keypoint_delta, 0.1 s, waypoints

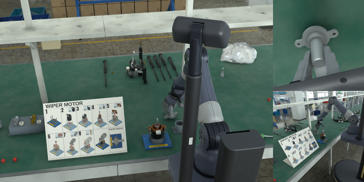R 184 1127 1613, -18 94 28, -84 0 -54, 24. Base. Camera 1200, -1 53 85, 100 2 0

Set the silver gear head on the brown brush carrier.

R448402423489501487526500517 B500500500
